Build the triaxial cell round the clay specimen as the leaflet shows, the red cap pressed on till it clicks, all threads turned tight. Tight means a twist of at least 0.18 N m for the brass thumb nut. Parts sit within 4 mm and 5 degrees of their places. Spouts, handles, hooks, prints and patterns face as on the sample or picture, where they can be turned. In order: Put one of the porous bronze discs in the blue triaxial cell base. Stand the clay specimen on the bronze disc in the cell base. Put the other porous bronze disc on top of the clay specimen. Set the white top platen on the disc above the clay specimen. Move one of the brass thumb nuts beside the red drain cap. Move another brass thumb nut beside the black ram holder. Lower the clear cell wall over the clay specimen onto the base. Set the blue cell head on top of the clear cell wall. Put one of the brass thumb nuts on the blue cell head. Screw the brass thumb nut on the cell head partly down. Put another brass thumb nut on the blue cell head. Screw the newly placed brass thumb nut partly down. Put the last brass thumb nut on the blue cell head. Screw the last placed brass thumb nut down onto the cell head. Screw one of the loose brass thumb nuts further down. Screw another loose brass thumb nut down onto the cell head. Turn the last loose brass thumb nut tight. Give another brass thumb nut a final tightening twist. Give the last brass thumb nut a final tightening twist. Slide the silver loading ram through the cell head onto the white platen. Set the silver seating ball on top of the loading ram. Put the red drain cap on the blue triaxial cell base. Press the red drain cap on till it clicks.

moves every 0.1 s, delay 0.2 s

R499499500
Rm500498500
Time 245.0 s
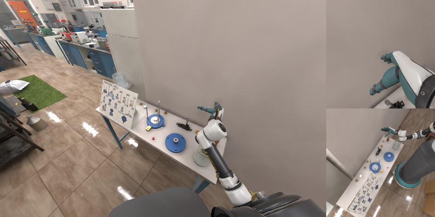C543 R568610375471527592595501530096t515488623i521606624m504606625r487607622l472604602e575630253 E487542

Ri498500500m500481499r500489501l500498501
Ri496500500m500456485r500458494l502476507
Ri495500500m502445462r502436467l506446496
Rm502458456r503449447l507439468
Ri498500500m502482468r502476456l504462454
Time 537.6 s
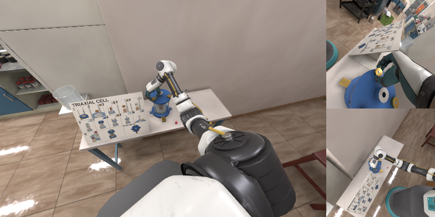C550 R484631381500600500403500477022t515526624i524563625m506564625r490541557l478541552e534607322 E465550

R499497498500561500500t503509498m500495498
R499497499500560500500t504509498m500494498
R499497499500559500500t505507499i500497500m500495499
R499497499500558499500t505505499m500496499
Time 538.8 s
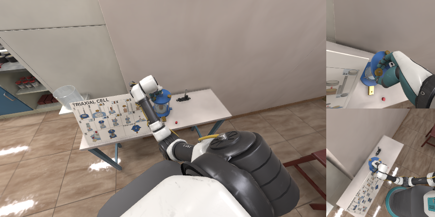C550 R485631382499600501516499599029t513523624i523567625m507568626r490542557l478541551e509623295 E465550

R500499498500441500500t501501500r500498506l501499504
R499498498500441500500r500499503l501500503
R498498498500441500500t501500500m499500500r500500502
R499498498500440501500r500500502l500500502
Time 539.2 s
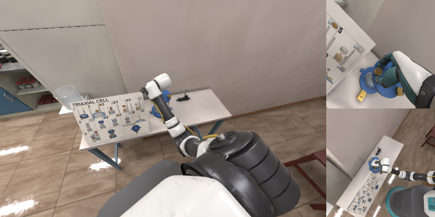C550 R484631382501600500447500585032t514523624i523570625m507570625r490540561l478539555e526624300 E465550

R499498498499439501500t501501500r500500504l500499504
R500498499499438501500t501504500i500496500m500496500
R499498499499437501500
R499497498500450501500t500504500i500496500m500496500
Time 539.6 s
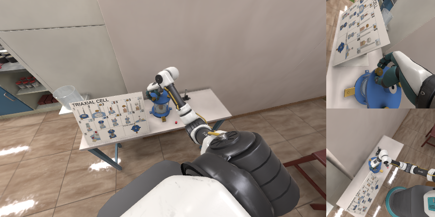C550 R484631382501600500403501523032t515524624i524570625m506570625r490540565l478539558e540616313 E465550

R498497497500473501500t500503500i500496500m500496500
Rt500499500i500496500m500496500
Ri500495500m500496500
R500498499500500500500i500495500m500501500
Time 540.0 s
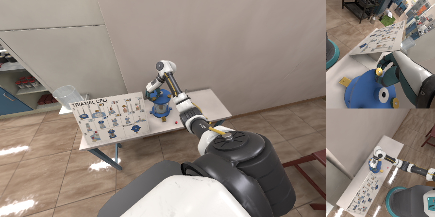C550 R484631381500600500405500469024t516526624i524565625m506565625r490540566l478539560e534607322 E465550

R500498499t500508499i499496499m500497499
Rt502523493i498490496m500490495r500500498l501501498
Rt502529490i498487494m500487494r500500497
Rt502523493i498489496m500489496l501501497
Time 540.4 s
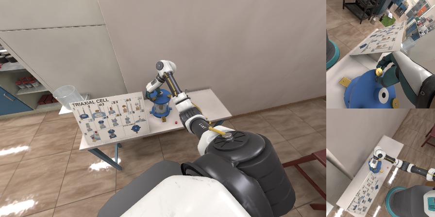C550 R484631382500600500405500469022t515526624i524562626m506564625r490540566l478539560e533607322 E465550

R500498498t502525491i498487495m499488495r500500497l501500497
R500498498t502526491r500500497
Rt502527490m499487494l500500498
Rt503527490r500500497l500500498
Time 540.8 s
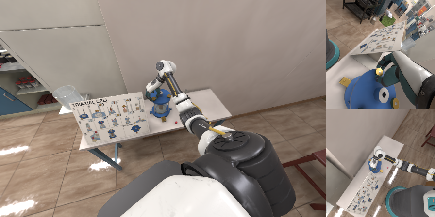C550 R484631381500600500405500469019t515528624i524562625m506563625r490540562l479539556e533607322 E465550

Rt503528489i498486495l500500498
Rm500486494r500501497l500501498
R500498498500503500500t503529489i497485495l500501498
R500498498500512500500t503530488r500501498
R500498498500523500500i497484494m499485493r500501498l500501499
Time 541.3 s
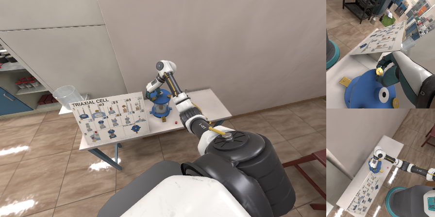C550 R484631381500600500405500469018t515529624i525562625m506563625r490540559l479540553e534607322 E465550

R500498498500530500500t504531487l500501499
R500498499500532500500t506533485i497483493m499483492r499501499
R500498499500531500500t508535484i496483493m500482491r499502499
R500498499501531500500
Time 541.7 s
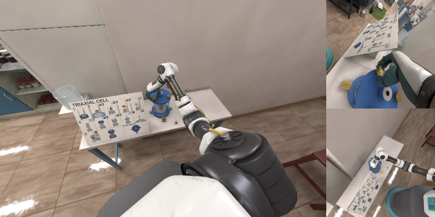C550 R484631381500600499400500493018t512529624i525561625m506563625r490542556l478541551e538611319 E465550

R500498499501531500500r500501500
R500498499500532500500
R500498499500532500500
R500498499500532500500t510534484m498481491
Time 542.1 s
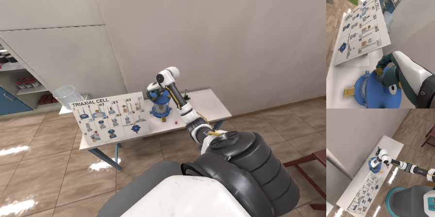C550 R484631381500600500406500533018t512530623i525561625m507564625r490543556l478542551e542616312 E465550

R500498499500531499500
R500498499500531499500
R500498499500531499500
R500498498500531499500t510535484i495482492
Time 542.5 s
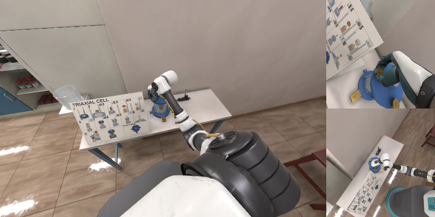C550 R484631382499600500427500569018t513530623i525561625m507564625r490543556l478542551e536622306 E465550

R500498498500531499500
R500498498500530499500
R501498498500523499500
R501498498500516499500
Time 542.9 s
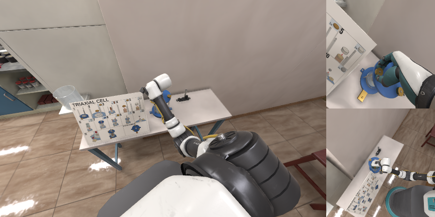C550 R484631382499600500460500592018t513530623i524562625m507564625r490543556l478542551e525625299 E465550

R501498498500512500500t511535484
R501498498500511500500
R501498498500510499500
R500498498500510499500
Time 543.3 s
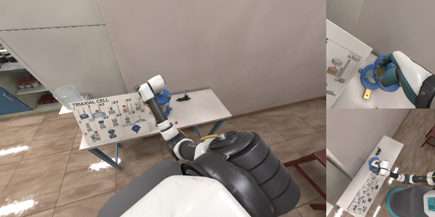C550 R485631382499600500485500599018t514530624i524562625m507564625r490543556l478542551e518625296 E465550

R500498498500510499500
R500498498500511500500
R500498498500500500500
hold
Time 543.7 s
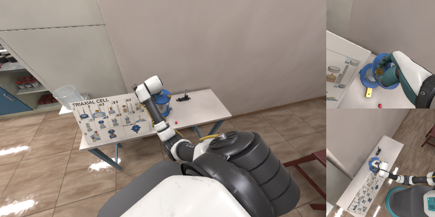C550 R484631382500600500498500600018t514530624i524562625m507564625r490543556l478542551e514625295 E465550

hold
hold
hold
R500498498500507500500
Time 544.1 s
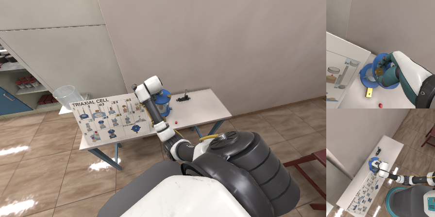C550 R484631382499600500498500600018t514530624i524562625m507564625r490543556l478542551e514625295 E465550

R500498498500512500500
R500498498500511499500t512535484
hold
hold
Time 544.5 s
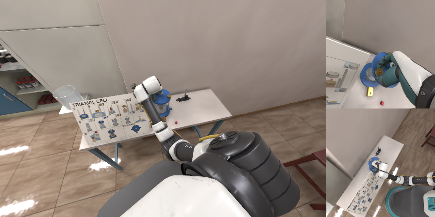C550 R484631382499600501507500600018t513530623i524563625m507564625r490543556l478542551e512624295 E465550

hold
Rt508519494i499490497m499490496
Rt499500500i500499500m500499500
Rt500498500i500502500m500502500
Rt501496500i499504500m500503500
Rt502492500i499508500m500507500r500499502l500499501
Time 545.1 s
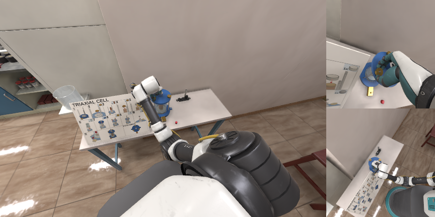C550 R484631382500600501509499600020t512529624i524563625m507565625r490543556l478542551e511624294 E465550

R500498499500500500500t503493501i499508500m499507500r500500504l501498503
Rt502496501i500505500m499504500r500499504l501498505
Ri500501500m499500500r500497504
Rt501501500r500497504
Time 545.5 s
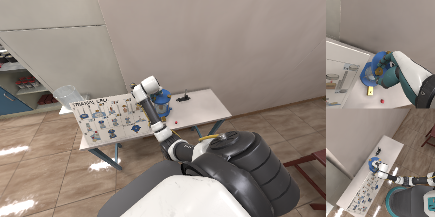C550 R484631382500600500509500600034t513522624i523571626m507572625r490542558l478540552e511624295 E465550

Rr500499504l500500502
Rr500501503
R501497499r500500502l500500502
R501496499499500500500r500500502
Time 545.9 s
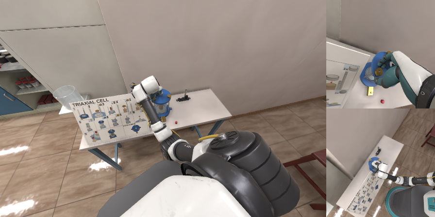C550 R484631382500600500509500600036t515521624i523572626m506572625r490540563l479539556e511624295 E465550

Rl500500502
hold
hold
hold
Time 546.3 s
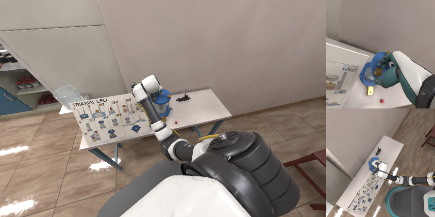C550 R485631382500600500509500600035t515522624i523572626m506572625r490540566l478539559e511623296 E465550

R502485497500498500500l501500500
R505474494500496500500
R512474490501490500500
R518485484501485500500
R523495481500481500500
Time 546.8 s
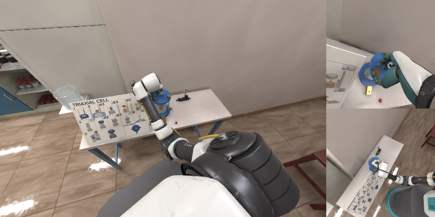C550 R485626381500600499507501600035t515522624i523572626m506572625r490540566l479539559e511623297 E465550

R524498480500481500500
R523500481500480500500
R522500482500480500500
R520499488500480500500
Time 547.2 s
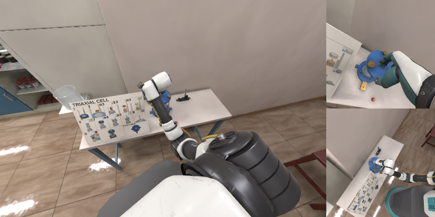C550 R493623375500600500485500599035t515522624i523572626m506572625r490540566l479539559e525626297 E465550

R518499496500481500500
R515500507500481500500
R513500516499481501500
R511500523499480501500
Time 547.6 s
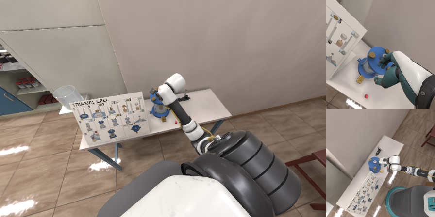C550 R501624371501600501460500592035t515522624i523572626m506572625r490540566l479539559e551623299 E465550

R510500526500481501500
R509500527501481501500
R509501525501483501500
R509505522500485500500
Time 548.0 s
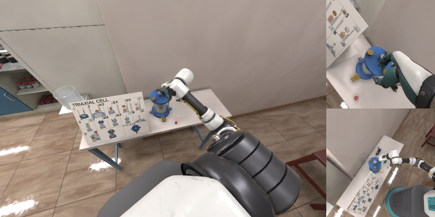C550 R506624378500600500437501578035t515522624i523572626m506572625r490540566l479539559e570610307 E465550

R507510517500488500500t500505500i500495500m500495500
R504514510500492500500
R501515504t500505500i500495500m500495500
R499510500501499500500t500501500i500498500m500499500
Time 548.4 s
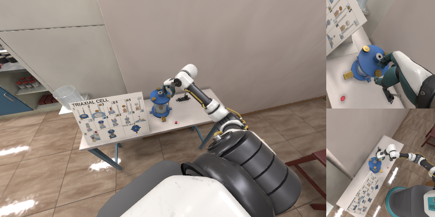C550 R509627387500600500423500563033t515523624i523571626m506571625r490540566l479539559e573604312 E465550

R499504499t501509498i500495499m500495499r500500499l500500499
Rt502520494i499490497m500491496r500500497l500500497
Rt503529489i498486495m500487494
Rt502521493i499491497m500490496r500500497
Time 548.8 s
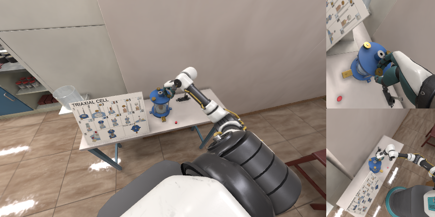C550 R510631388500600500421500561024t515527624i523566625m506566625r490540566l479539559e572605311 E465550

Ri499491497r500500497l501501498
R499498500500503500500l501501498
R499498500500520500500t501518495i499493498m499491497r500500497l501501498
R499499500500539500500t500515496i499494499m499492498r500500497l500500498
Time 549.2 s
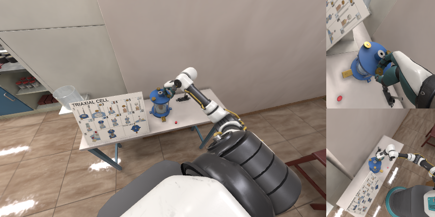C550 R510631388500600500421500561019t516529624i524563625m507565625r490540562l479539556e572605311 E465550

R498499499500551500500t500513496i499495499m499494498l500500498
R498499499500555500500t499511497i499496499m500495498r500501497l500500498
R499499500500555500500t499508498i499497499m500496498l500501498
R499499500500555499500t500506499i500498500m500497499
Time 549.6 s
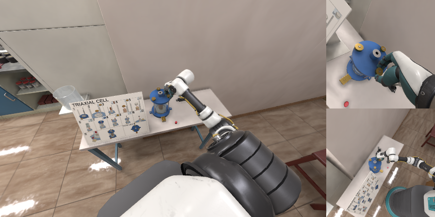C550 R510631389500600500451500587020t516529624i524563625m506564625r490540559l479540553e565613307 E465550

R499499499500555499500r499501499
R499499499500556499500t500505499i500499500m500498500
R499499499500555499500t500502500m500499500r500501500
R499498499500548499500t500499500i500501500m500501500r501499500
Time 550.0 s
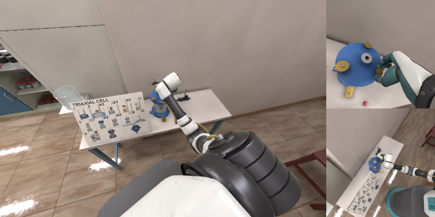C550 R510631389499600500520500598021t515528624i524564625m506565625r490541557l478541551e539623303 E465550

R499499498500512499500t500497500i500503500m500503500
R499499498500472499500t501496500i500504500m500504500
R501499498500445499500
R501497498500438500500i500503500r500500502l500499501
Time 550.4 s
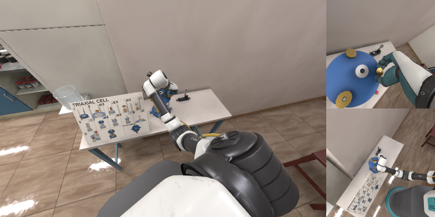C550 R510631389500600500568500573024t514527624i524565625m506567626r491541557l478541551e522621305 E465550

R500497498500439500500l500499504
R499498498500440501500i500502500r499500505l500499503
R498498499500441501500l501499506
R499498498500442501500t500502500i500499500m500498500r499500507
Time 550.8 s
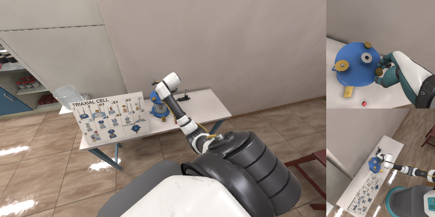C550 R510631389501600500501500600031t515524624i524569625m506570626r491541558l478540553e545622304 E465550

R499498498500444501500t500505499i500497499m500497499r500500505l500499504
R499498499500446501500t501518496i499491498m500492497r500500501l500500501
R498497500500458501500t500507499i499497500m500496499r500500501l500500501
R498497500500493501500t501518494i499492498m500492497r500500498l501500498
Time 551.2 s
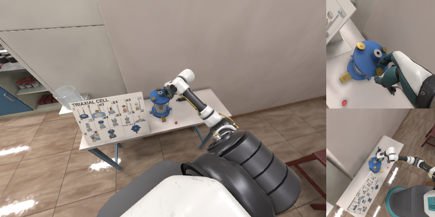C550 R510632388501600500431501573028t515525624i524568625m506568625r490540565l479539559e570609309 E465550

R498497500500528501500t503531487i498487495m500486494r500500497l501500497
R498498499500549501500t502532486i498487495
R498497500501555501500t502530488i498487496m499486495r500500497l501500497
R498497500501558500500t502527489i499488497m499487495r500500497
